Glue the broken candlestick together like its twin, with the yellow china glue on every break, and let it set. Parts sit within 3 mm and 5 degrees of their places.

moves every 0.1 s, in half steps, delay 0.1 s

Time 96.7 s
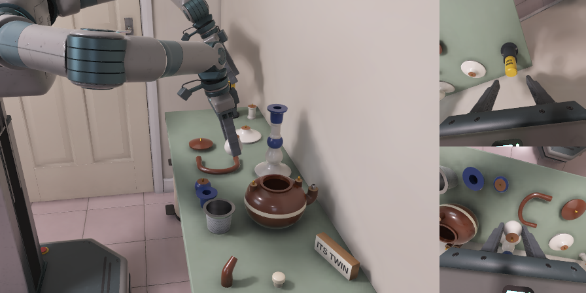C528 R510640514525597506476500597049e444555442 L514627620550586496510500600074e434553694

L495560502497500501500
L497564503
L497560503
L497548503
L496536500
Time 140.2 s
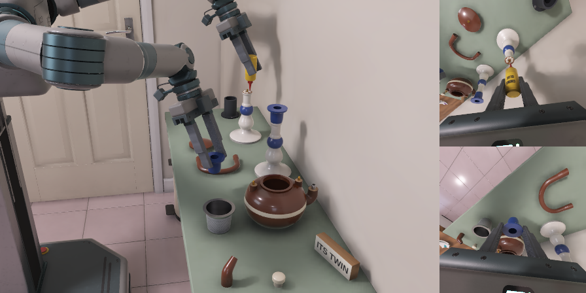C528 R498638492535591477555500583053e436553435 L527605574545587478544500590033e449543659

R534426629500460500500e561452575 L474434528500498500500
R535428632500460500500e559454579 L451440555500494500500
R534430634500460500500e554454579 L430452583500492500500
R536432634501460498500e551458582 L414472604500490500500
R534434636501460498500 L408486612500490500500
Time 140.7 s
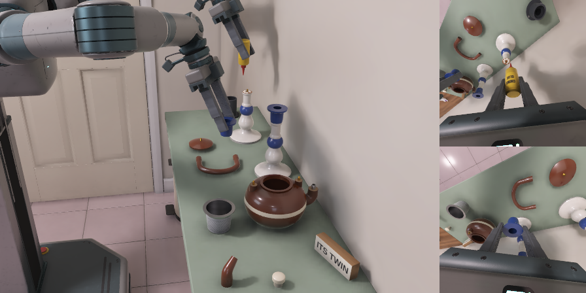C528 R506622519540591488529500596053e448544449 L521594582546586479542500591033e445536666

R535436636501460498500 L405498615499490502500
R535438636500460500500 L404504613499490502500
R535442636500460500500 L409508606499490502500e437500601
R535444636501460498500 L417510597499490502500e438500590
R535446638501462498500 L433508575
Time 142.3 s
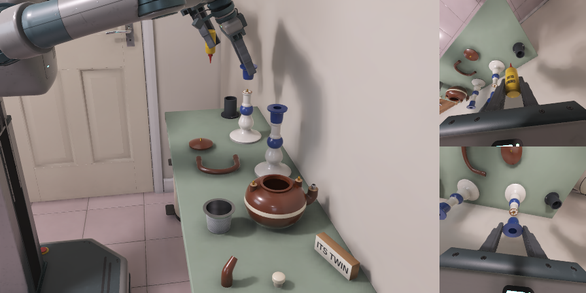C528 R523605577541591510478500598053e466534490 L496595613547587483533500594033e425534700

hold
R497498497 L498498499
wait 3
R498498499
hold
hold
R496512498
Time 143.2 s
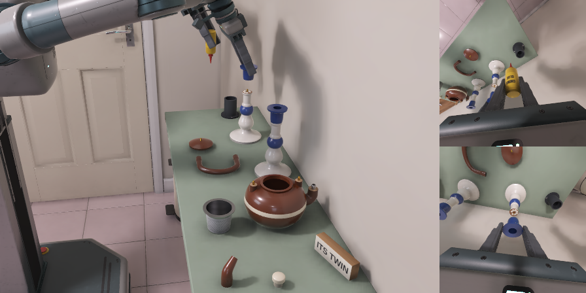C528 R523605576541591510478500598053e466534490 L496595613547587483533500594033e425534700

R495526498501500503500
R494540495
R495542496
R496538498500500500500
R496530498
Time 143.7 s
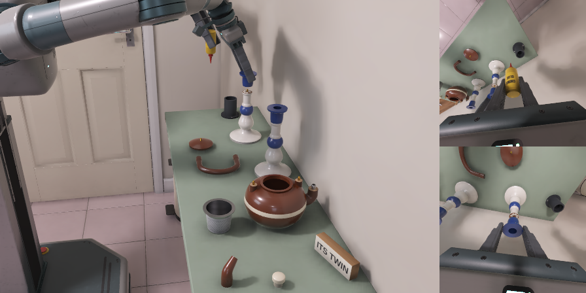C528 R523611576540591510478499598053e467537490 L496595613547587483533500594033e425534700

R497524501
R497518501
R498512499
hold
hold
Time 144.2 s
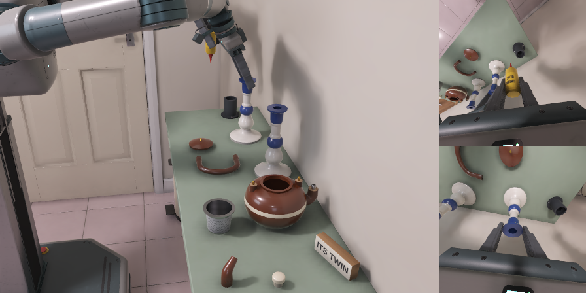C528 R523615576540591510478499598053e468540490 L496595613547587483533500594033e425534700

R496502498500500500519 L510512502500498500500
L525528509500494500500
L546558519500486500500
R498496499 L565582527500476500500
R498480499 L573604533500470500500
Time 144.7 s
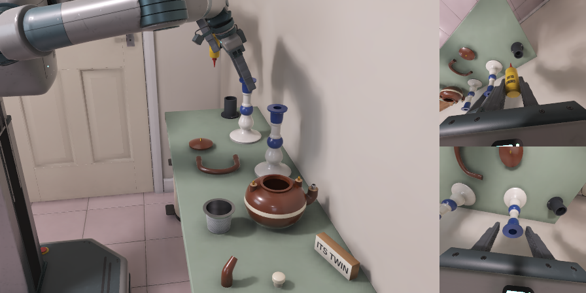C528 R522616576540591510478499598072e468540490 L499599614547587485531500595033e427536699

R498458499 L573616533501468498500
R492430499500498500500 L556616527501472498500
R481408498500494500500e484452493 L538610519501478498500e529564478
R450398495500484500500 L519598511e523558482
R420402488500476500500 L506588505e516552489
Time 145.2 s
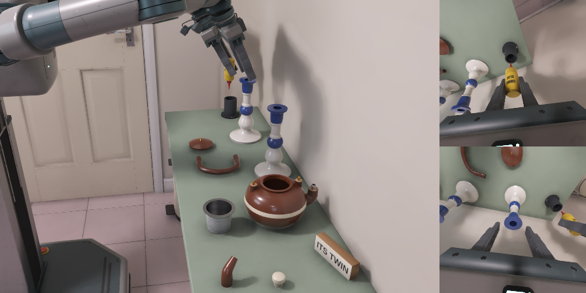C528 R522606576540591511476499597072e466536489 L513623620549587494511500599033e433549695

R397416485500472500500 L500580500e512550492
R394432483500472500500 L496578498
R410452486500480500500 L496566498
R432468490 L497554501
R459484495499494502500 L497532501
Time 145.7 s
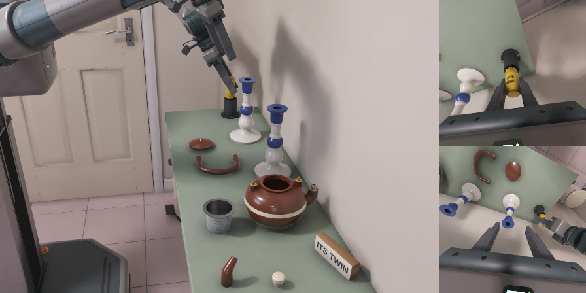C528 R504591573539591517461499592072e460527479 L513638620550587495510500600033e436558693

hold
R489496500
hold
hold
hold
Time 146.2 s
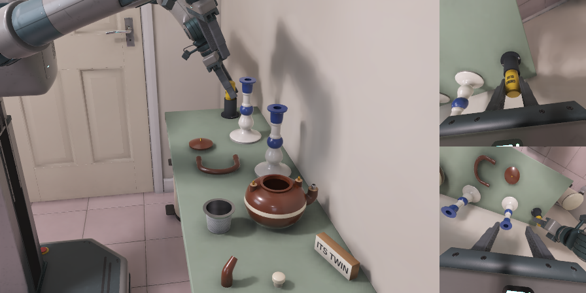C528 R500590573538591518459499591072e459525477 L513642620550587495510500600033e436561693

hold
hold
L497498501500500500519
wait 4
L498498499
L498488499
L498472499
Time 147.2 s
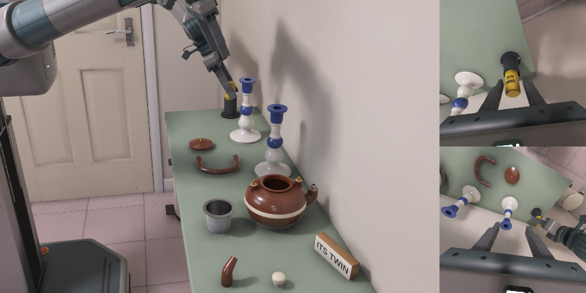C528 R500590573537591518459499591072e459525478 L513642620550587495510500600052e436561693

L499446497
L498422499
L495404498
L488396497500502500500
L467394492500506500500
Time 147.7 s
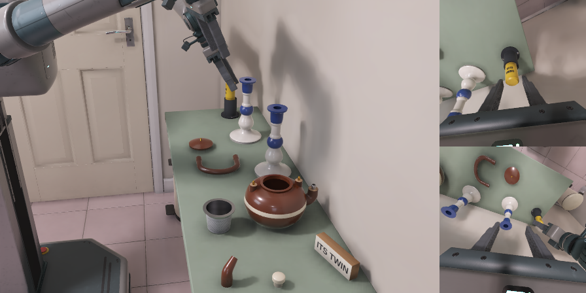C528 R500590573537591518459499591072e459525478 L514632620550587495510500600052e435555694

L438396488500512500500
L410406482500516500500e465440528
L393422481500516500500e462446531
L400440479500514500500
L420460484500510500500
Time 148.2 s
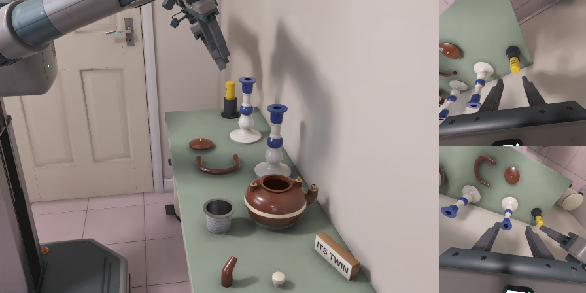C528 R500590573537591518459499591072e459525477 L502613618550586492517500599052e430543698

L446476489
hold
hold
hold
hold
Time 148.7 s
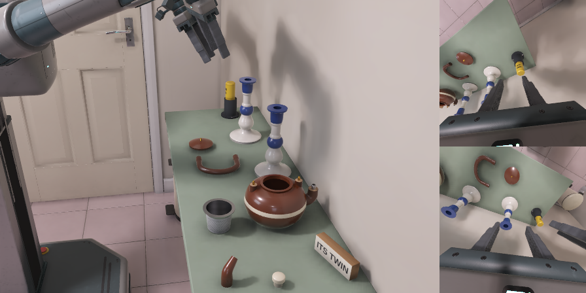C528 R500590573537591518459499591072e459525478 L492608616549586490521500598052e426539701

hold
hold
hold
hold
hold
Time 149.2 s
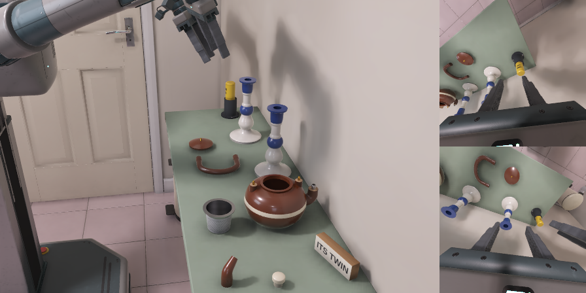C528 R500590573537591518459499591072e459525478 L491608616549586490521500598052e426539701

hold
hold
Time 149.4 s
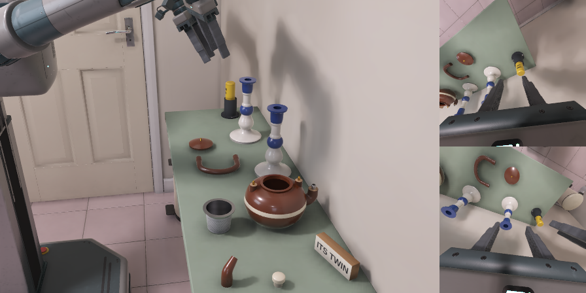C528 R500590573537591518459499591072e459525478 L491608616549586490521500598052e426539701

hold
hold
hold
hold
hold
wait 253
done
